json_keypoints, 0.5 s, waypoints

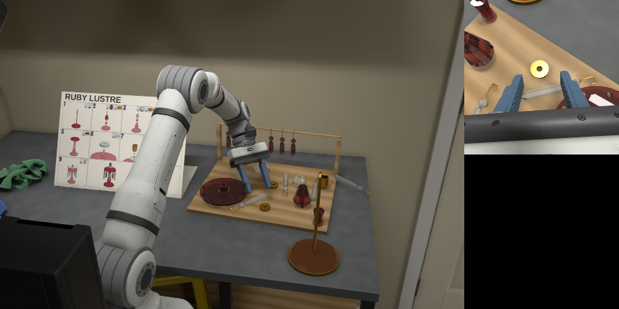R 574 -192 887, -54 -38 -75, -58 81 0, 50. Camera -516 -348 1607, 85 18 -49, 20 -98 -2
{"arm": {"points": [639.2, -146.1, 976.3, 594.3, -220.5, 886.5, 553.8, -163.6, 886.7]}}

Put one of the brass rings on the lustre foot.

{"arm": {"points": [610.5, -169.6, 937.0, 565.6, -244.0, 847.2, 525.1, -187.1, 847.5]}}
